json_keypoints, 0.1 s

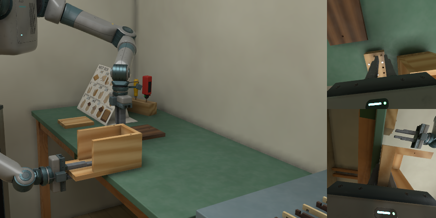R 446 -196 12, 80 60 -1, 0 1 100, 18. L 501 45 81, 0 0 -100, 61 -79 0, 21. Base. Camera 812 -1563 599, -8 97 -25, 100 9 3
{"right": {"points": [350.0, -268.5, 13.0, 445.7, -196.3, -6.7, 445.8, -196.0, 31.1]}, "left": {"points": [501.0, 45.3, 200.8, 513.5, 29.4, 80.7, 488.4, 61.5, 80.8]}, "base": [0.0, 0.0, 0.000]}

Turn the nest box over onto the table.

{"right": {"points": [349.8, -268.2, 8.3, 445.8, -195.9, 0.1, 445.5, -196.0, 20.1]}, "left": {"points": [500.7, 45.2, 200.9, 513.2, 29.3, 80.9, 488.2, 61.4, 80.9]}, "base": [0.0, -0.2, 0.000]}
